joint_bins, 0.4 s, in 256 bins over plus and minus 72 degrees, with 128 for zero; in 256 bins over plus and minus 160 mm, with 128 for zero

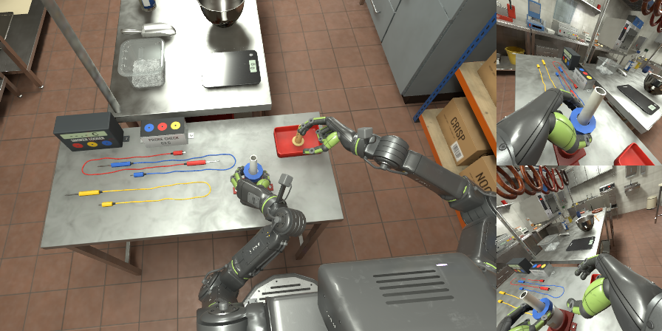R joints 55 44 -53 118 -126 49 -93, 497 -24 233, 1 83 -56, 100 -1 1, 47, tips 15 16 124, 24 77 125, 6 77 125, -10 40 66, -21 39 60. L joints 17 9 -45 128 -44 -108 118, 457 126 140, 79 -17 -58, -21 -98 0, 50, tips 15 -15 124, 23 -79 125, 7 -79 125, -10 -41 61, -21 -40 55. Torso joints 453. Base. Camera 66 168 995, 44 -3 -90, -10 -99 -1

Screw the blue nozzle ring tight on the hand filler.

128 128 128 127 128 128 128 125 128 128 128 128 128 128 128 128 128 128 128 128 128 128 128 121 173 151 141 204 186 112 93 128 128 128 128 128 128 128 128 128 128 127 125 128 128 126 128 128 128 128
